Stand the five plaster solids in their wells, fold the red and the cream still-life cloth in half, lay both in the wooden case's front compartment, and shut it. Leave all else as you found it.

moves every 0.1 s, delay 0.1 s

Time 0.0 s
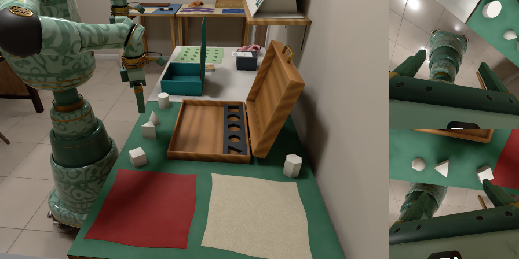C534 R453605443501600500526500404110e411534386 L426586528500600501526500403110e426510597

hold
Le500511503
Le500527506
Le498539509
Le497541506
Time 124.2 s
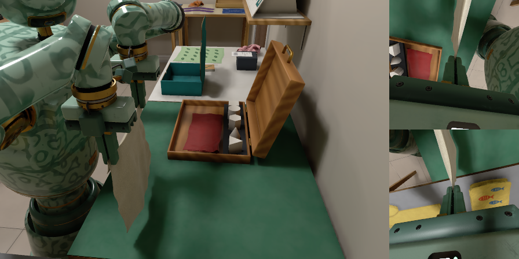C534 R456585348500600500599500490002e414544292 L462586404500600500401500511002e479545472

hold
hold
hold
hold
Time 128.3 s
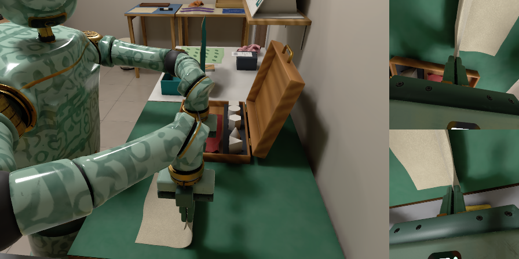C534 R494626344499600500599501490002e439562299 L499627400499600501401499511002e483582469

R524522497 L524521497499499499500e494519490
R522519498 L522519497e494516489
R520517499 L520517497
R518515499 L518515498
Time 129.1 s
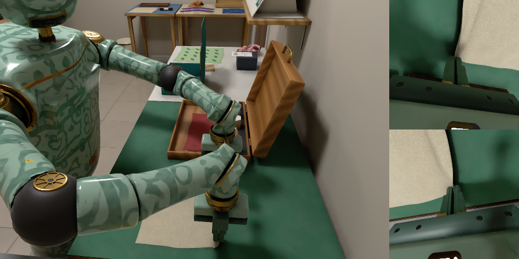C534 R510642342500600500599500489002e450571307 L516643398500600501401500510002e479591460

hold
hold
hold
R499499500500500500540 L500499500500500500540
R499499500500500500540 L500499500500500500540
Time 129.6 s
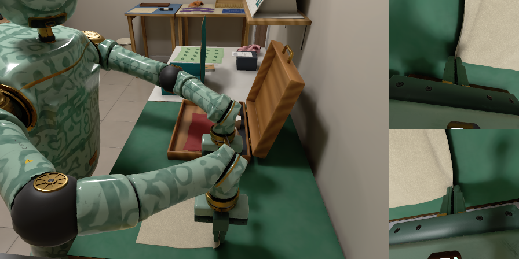C534 R510642342500600500599500490002e450571307 L516643398500600500401500510002e479591460

R500499500500500500532 L499499500500500500539
hold
hold
hold
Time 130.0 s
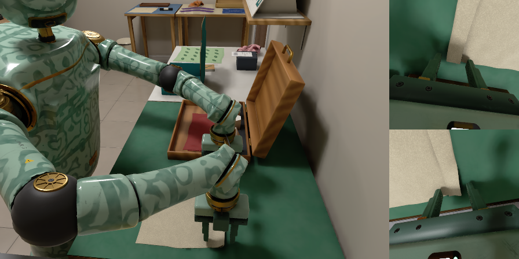C534 R511642342500600500599500489050e450571308 L516643398500600500401500510050e479591460

R500493500 L501492500
R502480500 L503480499
R497473500500500500503 L497473499
R484475500 L483474499
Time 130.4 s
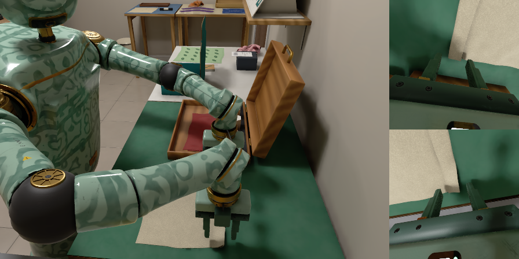C534 R511636342500600500599500490050e450569307 L517637398500600500401500510050e479589459

R468488501500501500503 L468485499500501500505
R455503501 L455501499
R457515501500501500500e476502481 L456514499500501501500
R471520501 L471519500500501501500
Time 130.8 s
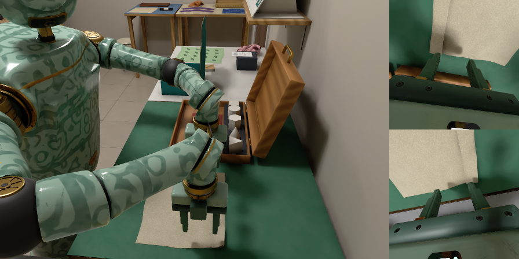C534 R497634343501600499599499489056e442566301 L503634397501600500401501511055e481588465

R486517501 L486516500
R495509501 L495510500
L498502500
hold
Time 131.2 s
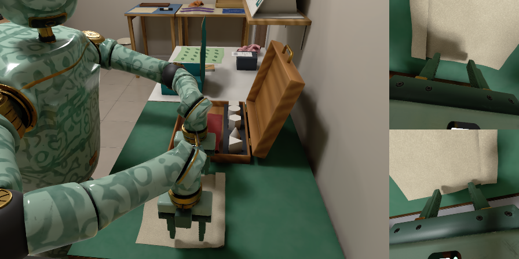C534 R492639343501600499599499488056e439568298 L497639397500600500401500512055e480592467

hold
R500505500501501500500 L504505500500501500500
R501510500 L508509500500502500500
R502513499500502500500 L506512500500502500500
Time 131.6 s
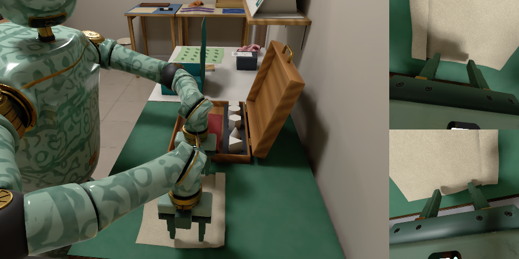C534 R492641343500600500599500487056e439568298 L498641397500600500401500513055e480593467

R502511500 L502511500
R500506500 L499507500
R500501500
hold
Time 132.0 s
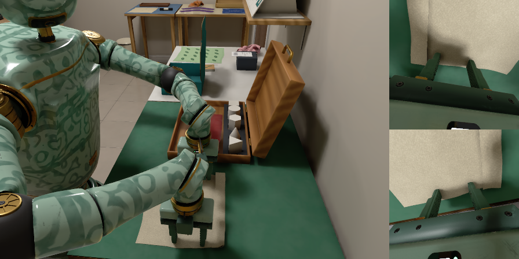C534 R492644343500600500599500486056e440571298 L499644397500600500401500514055e479595466

L500500501
hold
R500501500 L500501500
R500502500 L500502500
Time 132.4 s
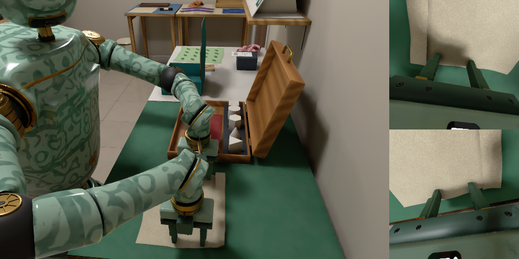C534 R493644343500600500599500486056e440571298 L499645397500600500401500514055e479596466

L500503500
R500503500 L500504500
hold
hold
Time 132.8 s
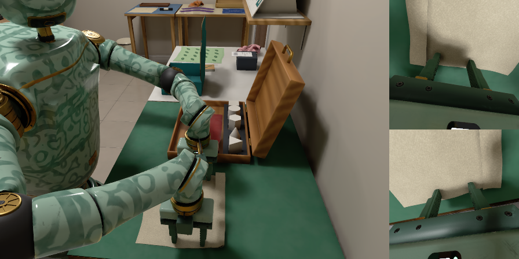C534 R492644343500600500599500486056e440571299 L499645397500600500401500514055e479596466

R500503500500500501500
R499503500500500501492 L500503500500500501492
hold
R499503500500500501490 L499503500500499500490
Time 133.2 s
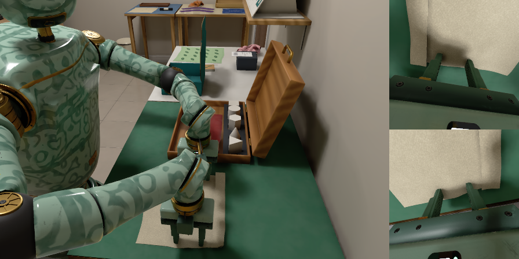C534 R493644343500600500599500486048e440571299 L500645397500600500401500514048e479596466

R499503500500499501490
R499503500500499501492 L499503500500499501493
hold
R498503500500499501490 L499503500500499501490
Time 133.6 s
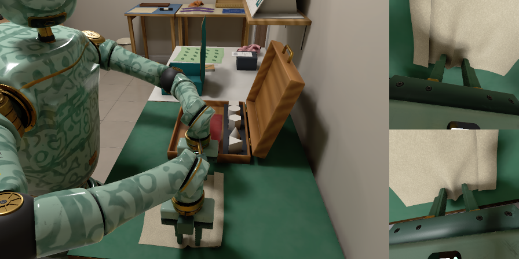C534 R493644343500600500599500487031e440571299 L500645397500600500401500513032e479596466

R498503500500499500490 L499503500500499500490
R498503500500499501493 L499503500500499500490
R498503500500499501500
R499503500500499501492 L499503501500499501494
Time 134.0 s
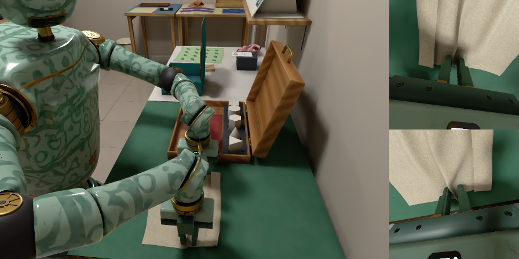C534 R493644343500600500599500488015e440571299 L499645397501600500401501512014e479596466

R499503500500499501492
R499503500500499501495 L499503500500499501500
hold
R499503499500499500500 L499503500501499500500
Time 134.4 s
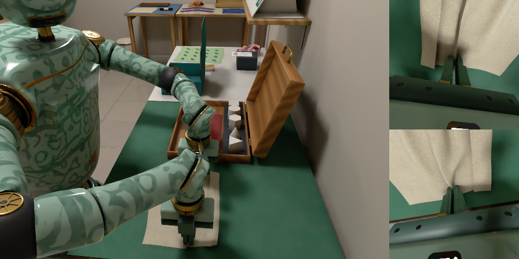C534 R493644343500600500599500489002e440571299 L500645397500600500401500511007e479596466

hold
hold
hold
hold
R498489500 L497490501
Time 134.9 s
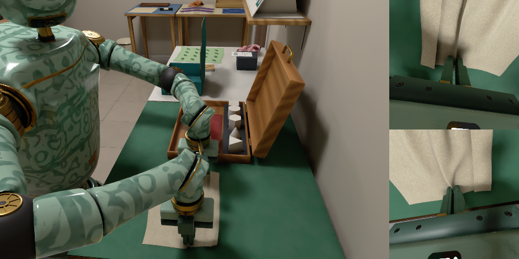C534 R493644343500600500600500490002e440571299 L500645397501600501401500511007e479596466

R497475500 L496475502500499501500
R497461501 L496461502499499500495
R497456502500499500500 L495456502
R497454502 L495454502
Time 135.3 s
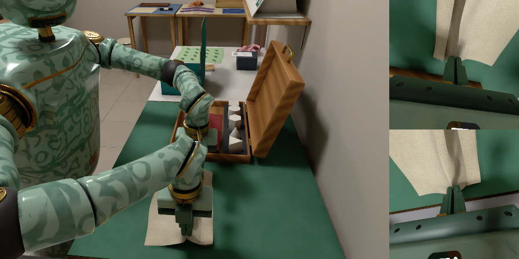C534 R492633343500600500600500490002e438567298 L498634398500600500400500509002e481590467

R497454502 L495454502501499501500
R497454502500499500500 L495454503
R497454505 L494455505500499500500
R496459515 L494459515500499500500e502472513
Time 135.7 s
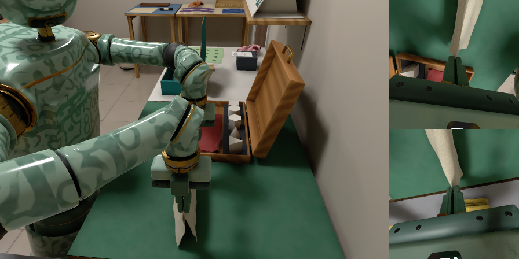C534 R490614344501600500600499492002e436558297 L496614399500600500400500508002e483575468

R495466528 L494466528
R494480544e518476522 L494480544
R493492555 L494493555
R493499560 L494500560
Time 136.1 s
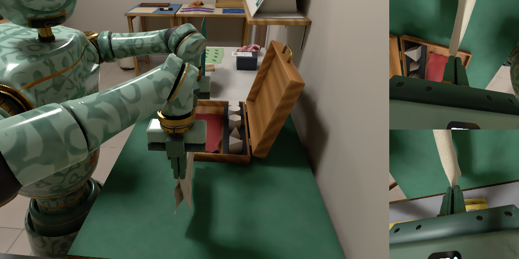C534 R488602358500600500600500492002e439548303 L494603412501600500400501508002e484565479

R493500560 L493501561
R493501560 L493501561e488504557
R493501561 L493501561e483505557
R493501561 L494501561e479505555
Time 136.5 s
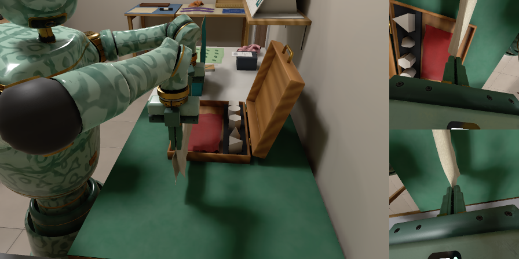C534 R485602383500600499600500492002e451542318 L491603437500600499400500508002e481565504

R493501560 L493502560e474505555
R493500560 L493502560e470505551
R493500560 L493501560e465505550
R493501559501499499500 L493501559501500500500e462506546
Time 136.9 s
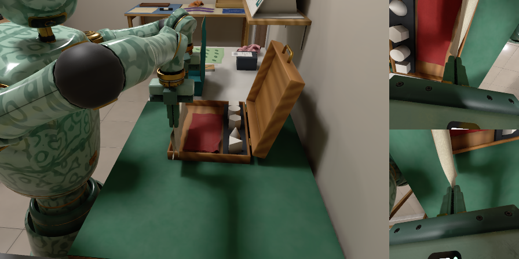C534 R482602408499600499600501492002e460538338 L488603463500600499400500508002e470568527

R494501556 L494501556
R495500544 L495501545
R496500531 L497501531
R499500516 L498500516
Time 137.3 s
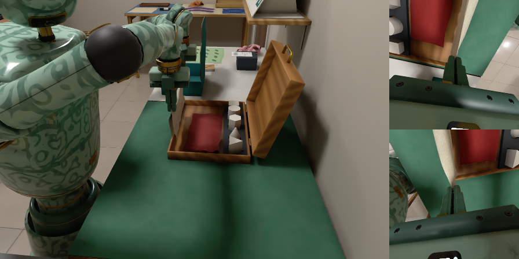C534 R480603429500600499600500493002e464537359 L485603484500600500400500507002e454570544

R500500505
hold
hold
L500500500
